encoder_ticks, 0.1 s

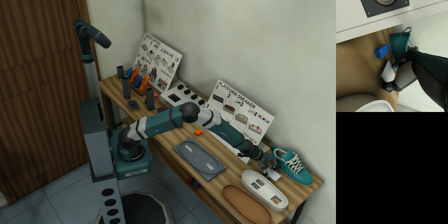R joints 20 53 81 -3 -49, 744 -262 13, 18 -55 -82, 95 30 1, 33, tips 14 13 125, 15 78 125, 6 43 71. Torso joints 529. Base. Camera -46 -1139 1370, 20 73 -66, 96 -28 -2
2272,2649,2964,2014,1487,33,14,13,125,15,78,125,6,43,71,529,0,0,2048

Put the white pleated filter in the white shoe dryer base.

2288,2670,2875,2170,1694,17,16,16,125,15,76,125,6,43,71,528,0,0,2048
